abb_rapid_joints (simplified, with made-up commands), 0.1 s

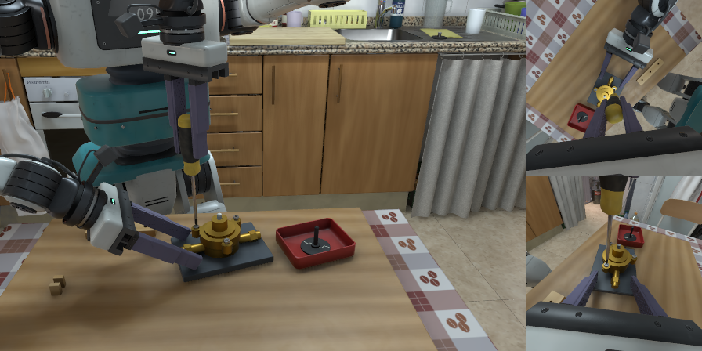R joints 70 56 -100 111 -67 25 -55, 415 -54 43, 12 79 -60, 99 -15 0, 76. L joints 105 9 -89 93 105 -92 21, 397 -27 216, 0 0 -100, -90 -44 0, 28. Torso joints 313. Base. Camera 1007 -245 484, -77 45 -45, 50 87 0
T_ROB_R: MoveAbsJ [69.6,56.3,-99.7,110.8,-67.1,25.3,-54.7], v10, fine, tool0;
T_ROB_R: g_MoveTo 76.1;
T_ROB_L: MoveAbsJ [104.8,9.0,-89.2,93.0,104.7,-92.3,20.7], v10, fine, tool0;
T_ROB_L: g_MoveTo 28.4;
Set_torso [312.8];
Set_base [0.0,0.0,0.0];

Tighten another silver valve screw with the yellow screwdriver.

T_ROB_R: MoveAbsJ [69.5,55.9,-100.7,110.3,-68.5,25.0,-54.1], v100, fine, tool0;
T_ROB_L: MoveAbsJ [106.6,7.9,-90.3,90.5,106.4,-91.8,32.6], v100, fine, tool0;
T_ROB_L: g_MoveTo 0.0;
Set_torso [311.8];
Set_base [-0.2,0.0,0.0];
